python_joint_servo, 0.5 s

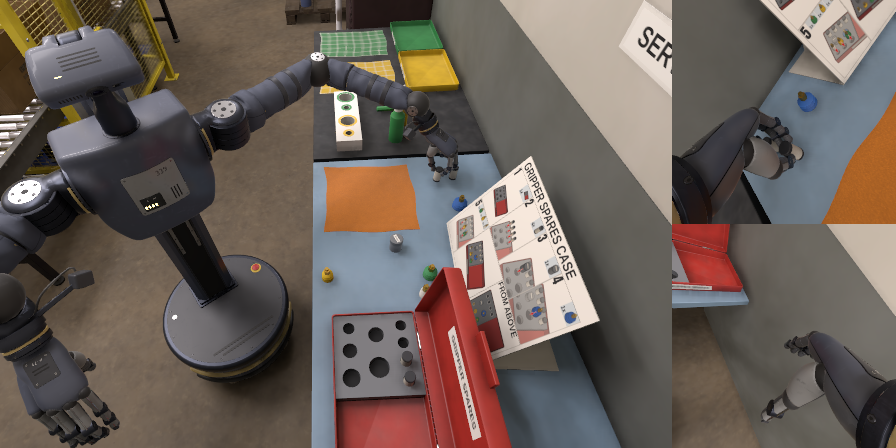R joints 84 57 -55 117 69 -97 51, 515 -249 239, 0 0 -100, 100 0 0, 96, tips 15 -12 123, 21 106 124, 4 106 125, -13 107 122, -28 104 102. L joints 80 103 -91 77 95 -43 -1, 380 738 60, 0 0 -100, -90 -44 0, 16, tips 15 -32 124, 24 -63 125, 6 -63 125, -10 -40 63, -21 -40 56. Torso joints 616. Base. Camera 897 -18 880, -52 35 -78, 60 80 -4
right.servo_j([1.460, 1.003, -0.961, 2.041, 1.205, -1.687, 0.896])
right.gripper.move(0.096)
right.move_thumb(0.015, -0.012, 0.123)
right.move_index(0.021, 0.106, 0.124)
right.move_middle(0.004, 0.106, 0.125)
right.move_ring(-0.013, 0.107, 0.122)
right.move_little(-0.028, 0.104, 0.102)
left.servo_j([1.404, 1.804, -1.588, 1.347, 1.662, -0.756, -0.019])
left.gripper.move(0.016)
left.move_thumb(0.015, -0.032, 0.124)
left.move_index(0.024, -0.063, 0.125)
left.move_middle(0.006, -0.063, 0.125)
left.move_ring(-0.010, -0.040, 0.063)
left.move_little(-0.021, -0.040, 0.056)
torso.move(0.616)
base.move(0.000, 0.000, 0.000)

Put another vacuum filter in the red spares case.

left.servo_j([1.368, 1.797, -1.414, 1.629, 1.401, -0.906, 0.356])
left.gripper.move(0.001)
left.move_thumb(0.017, -0.048, 0.119)
left.move_index(0.022, -0.055, 0.123)
left.move_middle(0.006, -0.054, 0.121)
left.move_ring(-0.010, -0.040, 0.059)
left.move_little(-0.021, -0.041, 0.052)
base.move(0.000, 0.000, -0.001)
